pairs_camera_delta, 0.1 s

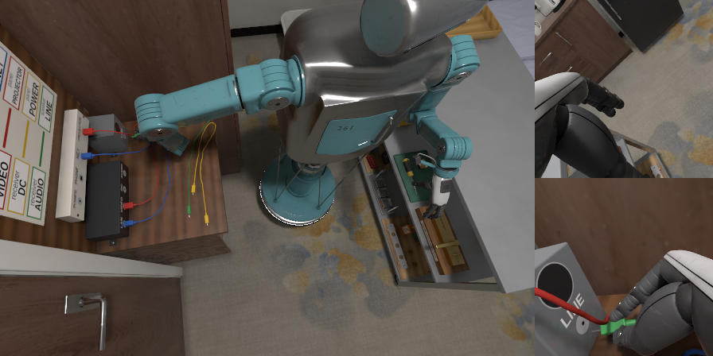R -511 -176 1057, -88 24 40, -10 -93 34, 0, tips 4 34 123, 17 51 125, 7 45 62. L 526 74 925, -6 30 95, -20 -94 28, 96, tips 15 12 123, 21 -106 124, 4 -106 125. Base. Camera 994, 5 -35 -94

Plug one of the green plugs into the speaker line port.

R: position x=+6 y=-1 z=+1 rotation rx=+0.1 ry=+0.0 rz=-0.1 thumb thumb_x=+12 thumb_y=+8 thumb_z=-1 index index_x=+2 index_y=-8 index_z=-3 middle middle_x=+0 middle_y=+0 middle_z=+1 | L: position x=+0 y=+0 z=+0 | base forward=+0 left=+0 turn_left=+0.0
